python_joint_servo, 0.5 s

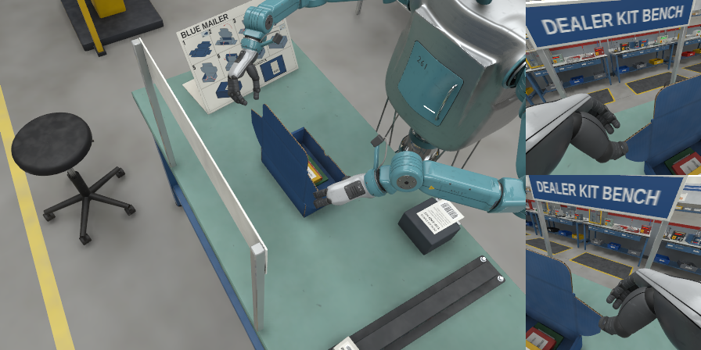R joints 72 48 -59 82 81 -54 34, 616 -218 241, -3 53 -85, 100 5 0, 26, tips 15 26 125, 21 67 125, 4 67 125. L joints 79 48 -72 94 69 -49 61, 599 166 241, 2 -53 -85, -100 -5 0, 26, tips 15 -26 124, 21 -67 125, 4 -67 125. Torso joints 352. Base. Camera 1007 574 1135, -27 -49 -83, -88 48 0
right.servo_j([1.261, 0.830, -1.037, 1.429, 1.418, -0.938, 0.602])
right.gripper.move(0.026)
right.move_thumb(0.015, 0.026, 0.125)
right.move_index(0.021, 0.067, 0.125)
right.move_middle(0.004, 0.067, 0.125)
left.servo_j([1.376, 0.840, -1.265, 1.638, 1.199, -0.863, 1.056])
left.gripper.move(0.026)
left.move_thumb(0.015, -0.026, 0.124)
left.move_index(0.021, -0.067, 0.125)
left.move_middle(0.004, -0.067, 0.125)
torso.move(0.352)
base.move(0.000, 0.000, 0.000)

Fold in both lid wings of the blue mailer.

right.servo_j([1.234, 0.814, -1.063, 1.431, 1.390, -0.892, 0.620])
right.gripper.move(0.025)
right.move_thumb(0.015, 0.027, 0.125)
left.servo_j([1.341, 0.804, -1.280, 1.627, 1.135, -0.832, 1.098])
left.move_index(0.021, -0.068, 0.125)
